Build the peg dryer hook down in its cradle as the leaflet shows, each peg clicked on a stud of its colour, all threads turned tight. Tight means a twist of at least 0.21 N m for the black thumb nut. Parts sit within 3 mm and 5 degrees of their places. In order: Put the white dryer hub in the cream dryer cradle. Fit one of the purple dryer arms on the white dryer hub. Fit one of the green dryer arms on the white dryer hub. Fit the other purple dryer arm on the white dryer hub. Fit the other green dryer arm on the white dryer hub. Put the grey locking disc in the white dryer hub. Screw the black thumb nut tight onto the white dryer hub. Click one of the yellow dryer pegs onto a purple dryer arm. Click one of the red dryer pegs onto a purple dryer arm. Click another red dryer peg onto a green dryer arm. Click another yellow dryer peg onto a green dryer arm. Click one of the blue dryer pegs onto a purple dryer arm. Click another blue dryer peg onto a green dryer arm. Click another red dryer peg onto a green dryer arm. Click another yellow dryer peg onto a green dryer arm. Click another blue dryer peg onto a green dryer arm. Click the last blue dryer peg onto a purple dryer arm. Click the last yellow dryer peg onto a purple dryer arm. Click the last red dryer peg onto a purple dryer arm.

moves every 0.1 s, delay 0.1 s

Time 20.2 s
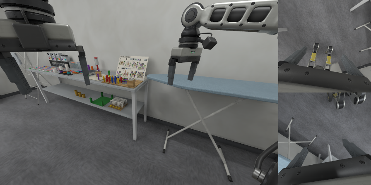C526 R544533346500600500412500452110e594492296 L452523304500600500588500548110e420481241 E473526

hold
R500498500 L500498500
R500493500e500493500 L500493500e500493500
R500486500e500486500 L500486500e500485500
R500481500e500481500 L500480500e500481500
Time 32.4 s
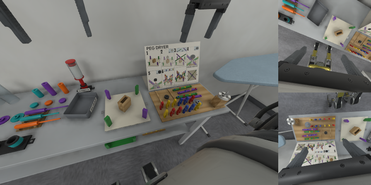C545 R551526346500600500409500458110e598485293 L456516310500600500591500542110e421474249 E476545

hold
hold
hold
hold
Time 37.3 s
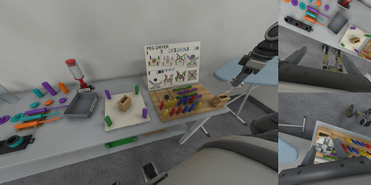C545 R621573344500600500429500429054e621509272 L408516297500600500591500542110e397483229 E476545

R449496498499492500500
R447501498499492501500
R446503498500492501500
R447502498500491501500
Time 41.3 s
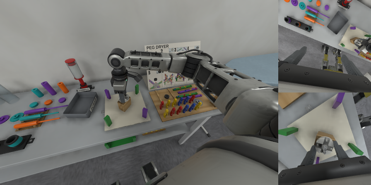C545 R479595336500600500499500400054e551543331 L408515297500600500591500542110e397483230 E476545

R500506500
hold
hold
R500501500500500500512
hold
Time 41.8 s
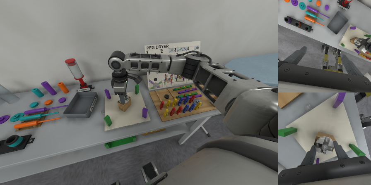C545 R479597336500600500499500400054e551544330 L408515297500600500591500542110e397483230 E476545

hold
hold
R500498500
R500488500
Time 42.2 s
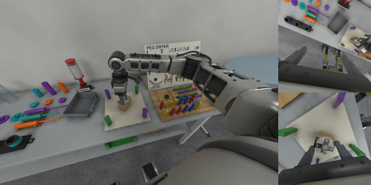C545 R479597336500600500499500400066e551544330 L408515297500600500591500542110e397483230 E476545

R500475500
R501465500e501482502
R506464501500499499460e503479502
R522478507500497500500
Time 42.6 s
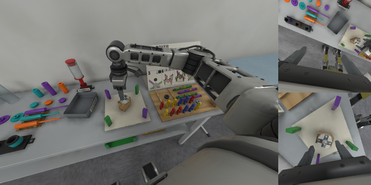C545 R480586336500600500499500400060e551541331 L408516297500600500591500542110e397483229 E476545

R538496513500496500500
R547507515500496500500
R548511515500496500500
R547511515500496500500
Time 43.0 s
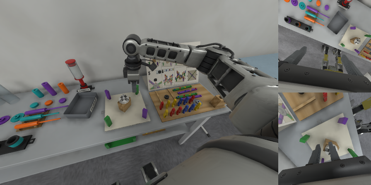C545 R497585342500600500505500400026e565538330 L408516297500600500591500542110e397483229 E476545

R547511515500495499500
R548512515500495499500
R548512515500496500500
R548511516500496500500
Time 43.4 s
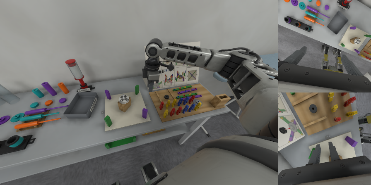C545 R518590349500600500512500401026e583540324 L408516297500600500591500542110e397483229 E476545

R547511516500496500500e529494482
R547511515500496500500
R548511515500495500500
R548511515500495499500
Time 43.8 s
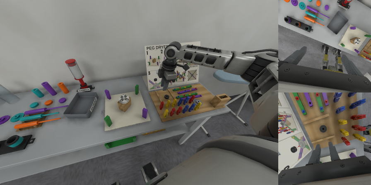C545 R539595356499600500519500402026e597538316 L408516297500600500591500542110e397483229 E476545

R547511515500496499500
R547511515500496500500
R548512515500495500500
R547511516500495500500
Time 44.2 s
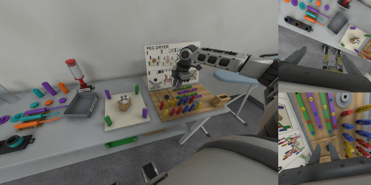C545 R560600364500600500525500403026e605537309 L408516297500600500591500542110e397483229 E476545

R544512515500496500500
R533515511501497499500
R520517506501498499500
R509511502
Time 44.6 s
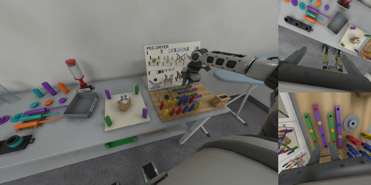C545 R577606369500600500531500405026e608538306 L408516297500600500591500542110e397483229 E476545

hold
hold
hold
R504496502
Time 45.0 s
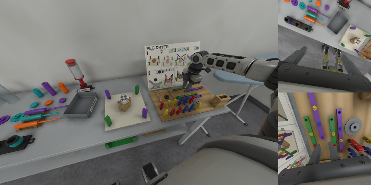C545 R578608370500600500531500405026e608538305 L408516297500600500591500542110e397483229 E476545

R510492504
R518496507
R524503509
R523506508
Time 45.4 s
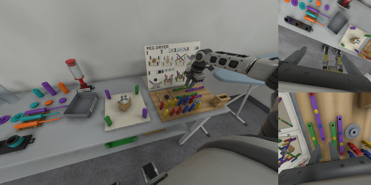C545 R584606372500600500531500405026e608538305 L408516297500600500591500542110e397483230 E476545

R518504506500501500500
R509502503
R503501501
hold
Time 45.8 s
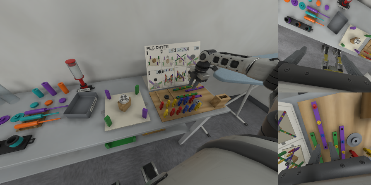C545 R590608374500600500530500405026e607538306 L408516297500600500591500542110e397483229 E476545

R500500500
R501500500
R505500502
R509500503500499500500
R507500502
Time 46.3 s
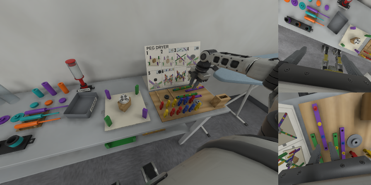C545 R592608375500600500530500405026e607538306 L408516297500600500591500542110e397483229 E476545

hold
hold
hold
R500502500
R500505500
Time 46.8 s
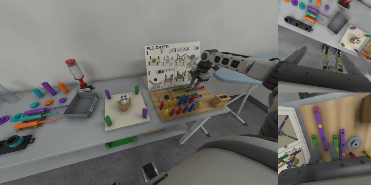C545 R593608375500600500531500405026e607538306 L408516297500600500591500542110e397483229 E476545

R500512500
R500518500
R500518500
R500515500e497501503
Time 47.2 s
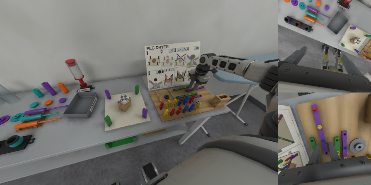C545 R593614375500600500531500405026e606540306 L408516297500600500591500542110e397483229 E476545

R500508500
hold
hold
R500500500500500500474
hold
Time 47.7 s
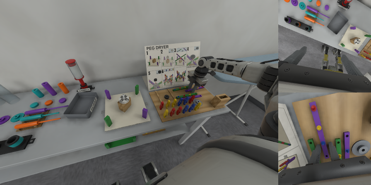C545 R593617375500600500531500405026e606541307 L408516297500600500591500542110e397483229 E476545

hold
hold
R498498499
R491492497500502500500
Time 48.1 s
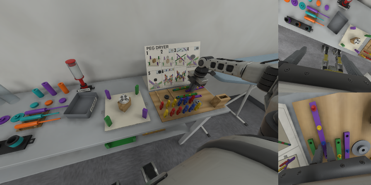C545 R593617375500600500531500405012e605541307 L408516297500600500591500542110e397483229 E476545

R482485493500505500500
R469483486500508500500
R457485482500510500500
R452487479499511500500
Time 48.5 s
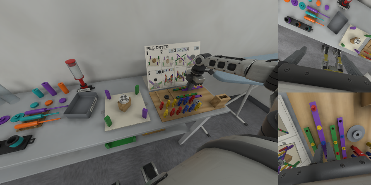C545 R583611371500600501522500403012e608538305 L408516297500600500591500542110e397483229 E476545

R450487479499511501500
R450487479500512501500
R451487479500512500500
R451487480499512500500
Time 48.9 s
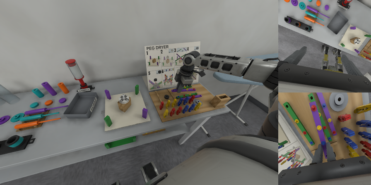C545 R561605361500600500505500400012e607538306 L408516297500600500591500542110e397483229 E476545

R451487480499512500500e486500515
R451488479500512500500
R452487479500512501500
R452487479499511501500
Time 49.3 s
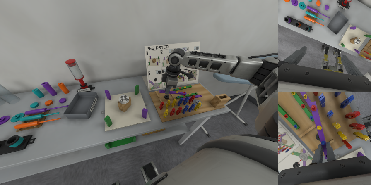C545 R539599351500600500487500401012e601539312 L408516297500600500591500542110e397483229 E476545

R451487480499511500500
R450487480500512500500
R451487479500512500500e465501521
R452487479500512500500e462498520
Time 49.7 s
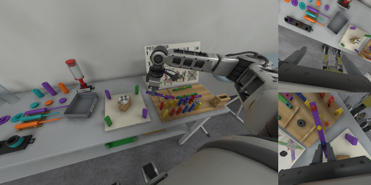C545 R520594343500600500472500404012e589541321 L408516297500600500591500542110e397483229 E476545

R452488479500512500500
R452489480500511501500
R455493482500511501500
R471507488500507500500
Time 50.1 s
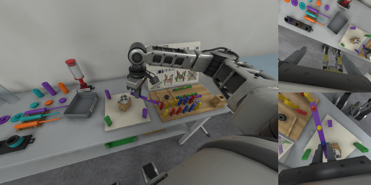C545 R496588332500600500454500411012e570541328 L408516297500600500591500542110e397483229 E476545

R488520495500503500500
R497516498
R500506500
hold
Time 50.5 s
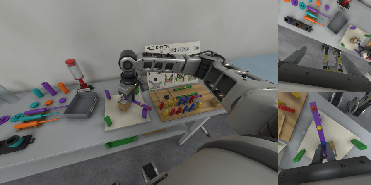C545 R491593330500600500450500414012e562544330 L408516297500600500591500542110e397483229 E476545

hold
R501502500
R501504500
R500505500
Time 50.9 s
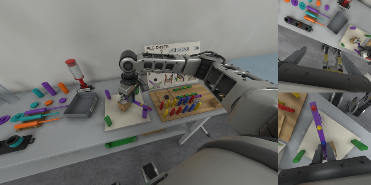C545 R491594330500600500450500414012e563544329 L408516297500600500591500542110e397483229 E476545

R500504500
R500504500
R500505500
R500506500
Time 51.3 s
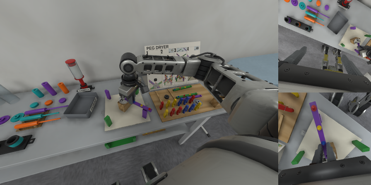C545 R491596330500600500450500414012e563545329 L408516297500600500591500542110e397483229 E476545

R500506499
hold
R500501500
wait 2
R500501500500500500511
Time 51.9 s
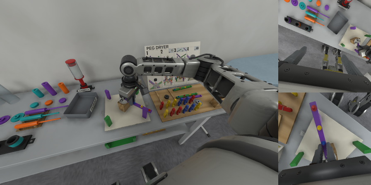C545 R491598330500600500450500414012e563546329 L408516297500600500591500542110e397483229 E476545

hold
hold
hold
R500493500
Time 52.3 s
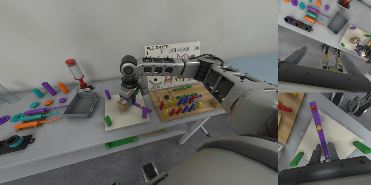C545 R491598330500600500450500414023e563546329 L408516297500600500591500542110e397483229 E476545

R500481500
R502471502500500500503e501483503
R507464504500498500500
R517471509500495500500
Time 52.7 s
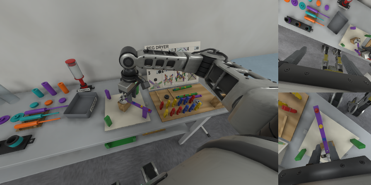C545 R492589330500600500450500413026e563542330 L408516297500600500591500542110e397483229 E476545

R531489516500492500500
R541503521500490500500
R545510523499490500500
R544512523500489500500
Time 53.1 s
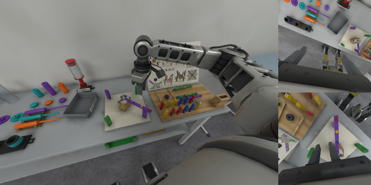C545 R506584338500600500461500408026e575538327 L408516297500600500591500542110e397483229 E476545

R544512523500489500500
R544512523500489499500
R544512524500489499500
R544512523500489500500e525494483
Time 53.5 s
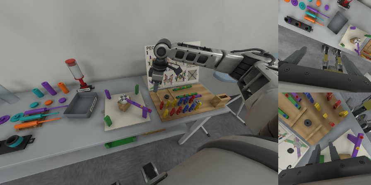C545 R523589347500600500475500403026e590539320 L408516297500600500591500542110e397483229 E476545

R544512523501489500500
R544512523501489500500
R544513523500489500500
R544512523500489500500
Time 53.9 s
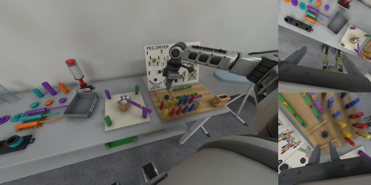C545 R545596359500600500494500400026e600538313 L408516297500600500591500542110e397483229 E476545

R543511523500489500500
R543512523500489499500
R544512523501489499500
R544512523501489500500
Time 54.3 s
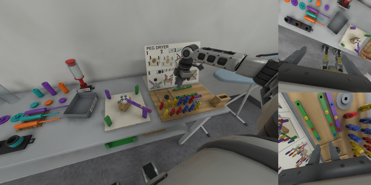C545 R564601370500600499511499401026e603538310 L408516297500600500591500542110e397483229 E476545

R544512523500489500500
R542512522500489500500
R538511520501490500500
R527507515501493499500
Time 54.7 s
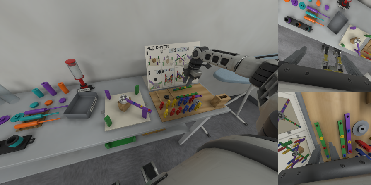C545 R584606380499600499526499404026e602540311 L408516297500600500591500542110e397483229 E476545

R511503507
hold
hold
hold
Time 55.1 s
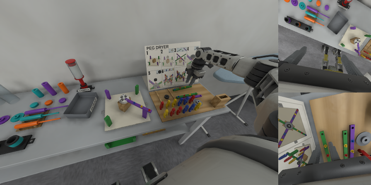C545 R589608383500600500531500405026e600541313 L408516297500600500591500542110e397483229 E476545

R499511500
R499521500e496504503
R499521500
R499515501500500500473
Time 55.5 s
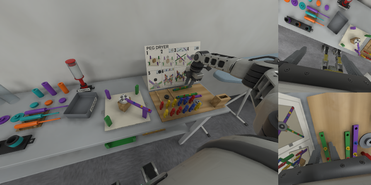C545 R588612383500600500531500405026e599542313 L408516297500600500591500542110e397483229 E476545

hold
R500502500
hold
R500498500
R500488500
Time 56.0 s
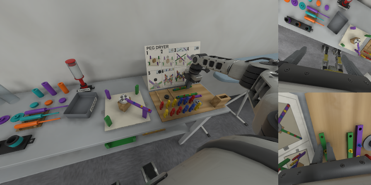C545 R588616383500600500531500405012e598543314 L408516297500600500591500542110e397483229 E476545

R499475500
R496464498500503500500
R490459496500507501500
R478462493500515501500
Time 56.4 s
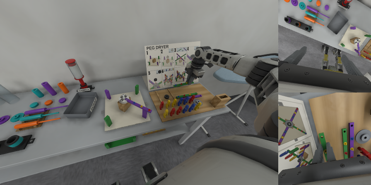C545 R587604382500600500527500404012e600540312 L408516297500600500591500542110e397483229 E476545

R466469490500523500500
R457478487499529500500
R452486484499532500500
R450491483499534500500e493496507
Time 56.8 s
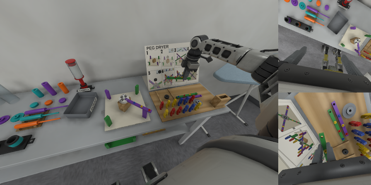C545 R571592377500600500491500400012e602537312 L408516297500600500591500542110e397483230 E476545

R449491484500535501500
R449491484500535501500
R449491484500535500500
R449490484500535500500
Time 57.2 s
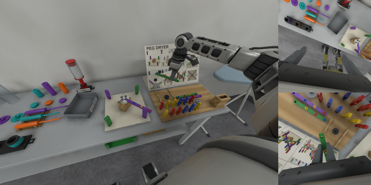C545 R551588370500600500448500415012e598536315 L408516297500600500591500542110e397483229 E476545

R449490483499535501500
R450491483499535501500
R450491484500535500500e472499516
R450491484500535500500e469497516
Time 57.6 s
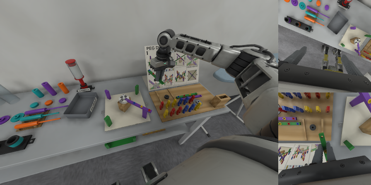C545 R529584362500600500412500453012e588537322 L408516297500600500591500542110e397483229 E476545

R449490484500535501500
R449491484500535501500
R450491484500535500500
R452497485500533500500
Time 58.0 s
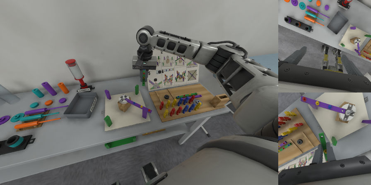C545 R503580354500600500401500511012e572537328 L408516297500600500591500542110e397483229 E476545

R456505486500530500500
R469519490500522501500e476505503
R483529494500513501500e489511500
R494531498e496513499
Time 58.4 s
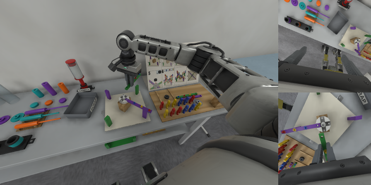C545 R488583349500600500411500546012e557538331 L408516297500600500591500542110e397483229 E476545

R498527499e501512498
R500515500501500500500
R501505500
R500500500500500500500
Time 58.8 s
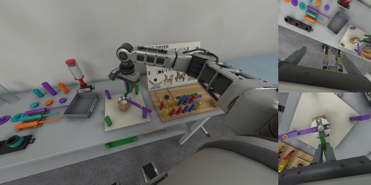C545 R486594348500600500413500550012e556543330 L408516297500600500591500542110e397483229 E476545

R500500500
hold
R500502500
R499504500
R499504500
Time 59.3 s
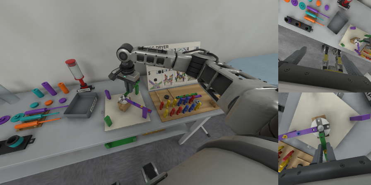C545 R486594348500600500413500550012e556543330 L408516297500600500591500542110e397483229 E476545

R500504500
R501504500
R501505500
R500506500
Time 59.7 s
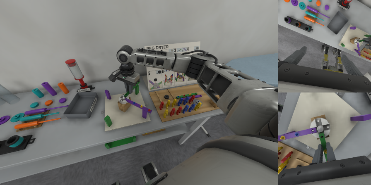C545 R486596348500600500413500550012e556544330 L408516297500600500591500542110e397483229 E476545

R500506500
hold
hold
R500501500500500500511
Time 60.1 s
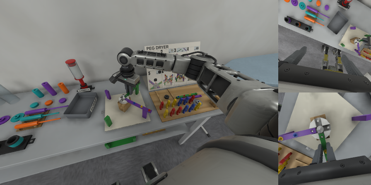C545 R486598348500600500413500550012e556545330 L408516297500600500591500542110e397483229 E476545

hold
R500498500
R500487500
R503474501500499500500
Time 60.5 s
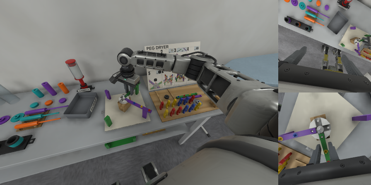C545 R486598348500600500413500550023e556545330 L408516297500600500591500542110e397483229 E476545

R513468502500493500500
R525469502500485500503
R539483503500478500500
R548498505500473500500
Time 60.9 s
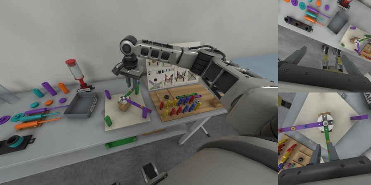C545 R490587349500600500410500543023e561540330 L408516297500600500591500542110e397483229 E476545

R552508505500471499500
R552511505500471500500e545498483
R552512505499470500500e544496480
R552512505500470499500
